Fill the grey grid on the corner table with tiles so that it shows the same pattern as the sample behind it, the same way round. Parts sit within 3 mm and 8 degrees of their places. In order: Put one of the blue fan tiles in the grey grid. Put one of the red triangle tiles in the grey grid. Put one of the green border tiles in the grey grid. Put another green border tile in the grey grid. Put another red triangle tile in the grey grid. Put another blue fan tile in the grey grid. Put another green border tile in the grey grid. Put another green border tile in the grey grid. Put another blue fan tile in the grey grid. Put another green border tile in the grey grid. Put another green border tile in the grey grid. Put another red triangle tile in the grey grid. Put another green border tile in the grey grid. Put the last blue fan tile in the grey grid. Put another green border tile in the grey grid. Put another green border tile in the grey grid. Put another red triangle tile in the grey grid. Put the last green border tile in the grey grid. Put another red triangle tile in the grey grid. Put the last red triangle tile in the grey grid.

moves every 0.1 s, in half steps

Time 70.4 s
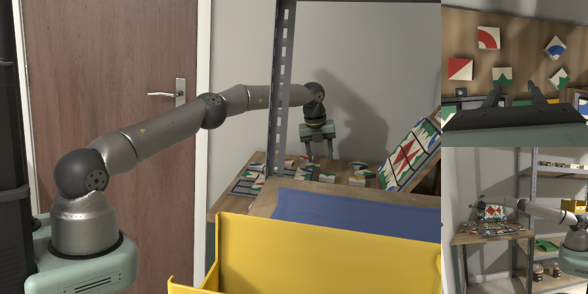C516 R586606587525595518597476491056e493558531

R496496505465404478500
R497498503465404480500
R497500503465406480500e485498514
R494500504464406482500
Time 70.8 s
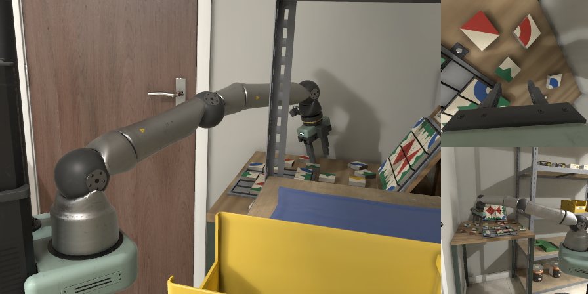C516 R585606588530595513570469564056e491557533

R494504504463406484500
R497506503461406485500
R494506504461406485500
R496506505460406487500
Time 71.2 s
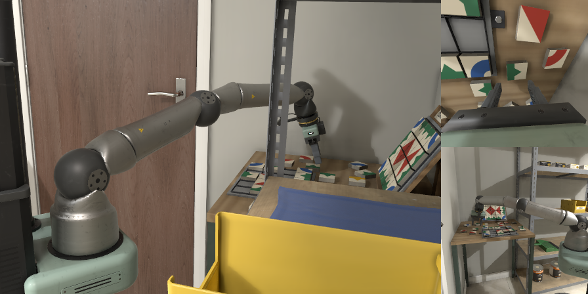C516 R584607589534594508505490599056e488556535

R494498504458406488500
R497494503455406489500e493504508
R494490504456408492500
R494492504456408492500
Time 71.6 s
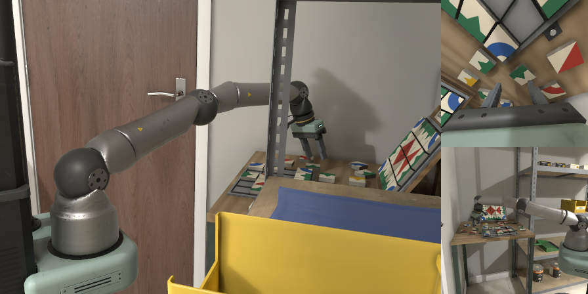C516 R583606590537593503439523576056e487556537

R497492503454408493500
R497494503451408494500
R497500503451408494500
R494498504453410497500
